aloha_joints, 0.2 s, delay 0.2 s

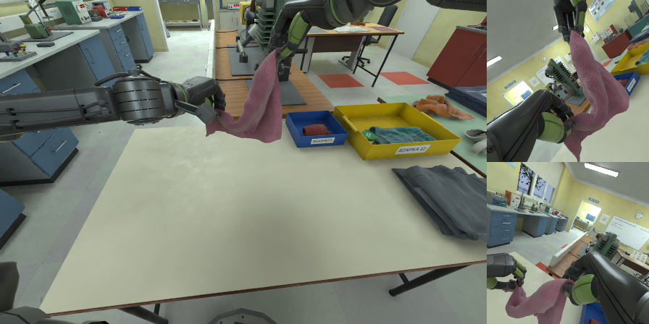R joints 135 24 -115 84 116 -34 35, 564 25 406, 16 41 -90, 84 42 35, 0, tips 16 43 122, 21 57 125, 4 56 123, -12 53 122, -28 56 109. L joints 115 58 -103 124 42 -52 73, 535 160 276, 50 -13 -85, -82 22 -52, 2, tips 18 -43 122, 22 -60 125, 4 -59 125, -12 -54 121, -27 -57 109. Torso joints 336. Base. Head 10 44. Camera 103 16 529, 71 12 -70, 17 -98 0
[2.000, 1.016, -1.799, 2.165, 0.737, -0.914, 1.270, 0.02, 0.018, -0.043, 0.122, 0.022, -0.060, 0.125, 0.004, -0.059, 0.125, -0.012, -0.054, 0.121, -0.027, -0.057, 0.109, 2.355, 0.420, -2.001, 1.463, 2.032, -0.585, 0.605, 0.00, 0.016, 0.043, 0.122, 0.021, 0.057, 0.125, 0.004, 0.056, 0.123, -0.012, 0.053, 0.122, -0.028, 0.056, 0.109, 0.336, 0.000, 0.000, 0.000, 0.174, 0.768]

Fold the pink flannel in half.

[2.001, 1.000, -1.806, 2.148, 0.767, -0.919, 1.250, 0.00, 0.017, -0.055, 0.117, 0.021, -0.050, 0.122, 0.004, -0.055, 0.123, -0.012, -0.054, 0.121, -0.027, -0.057, 0.109, 2.409, 0.369, -2.018, 1.425, 2.013, -0.613, 0.580, 0.00, 0.017, 0.055, 0.117, 0.020, 0.049, 0.122, 0.004, 0.056, 0.123, -0.012, 0.053, 0.122, -0.028, 0.056, 0.109, 0.335, 0.000, 0.000, 0.000, 0.176, 0.768]
